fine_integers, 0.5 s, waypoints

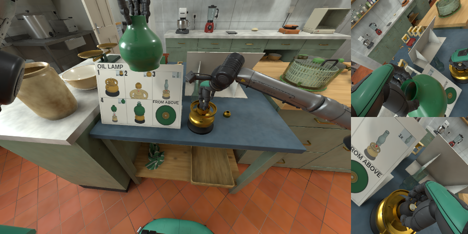R 568 -75 139, 1 0 -100, 99 17 1, 34, tips 15 21 125, 21 69 126, 4 70 126, -12 70 122, -28 70 109. L 569 159 432, 0 -1 -100, -89 45 0, 47, tips 16 -18 124, 21 -79 126, 4 -81 126, -13 -72 122, -27 -75 109. Base. Head 5 37. Camera 141 8 460, 72 7 -69, 9 -100 -1
56786,-7478,13880,20218,23964,69,3373,1514,2105,12452,2091,6924,12580,373,7031,12615,-1236,7017,12179,-2781,7002,10901,56909,15926,43232,16411,-26734,133,4726,1557,-1757,12420,2141,-7884,12556,423,-8081,12566,-1258,-7201,12166,-2749,-7515,10909,0,0,0,898,6424

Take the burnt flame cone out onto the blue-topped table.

56711,-7485,14942,20223,23967,61,1653,1603,3447,12157,2102,6193,12407,415,6449,12400,-1236,6338,12180,-2781,6544,10902,56828,15855,43368,16414,-26740,133,3216,1856,-5756,11014,1984,-5312,11928,488,-6370,12160,-1189,-7050,12135,-2743,-7500,10909,3,18,5,898,6424
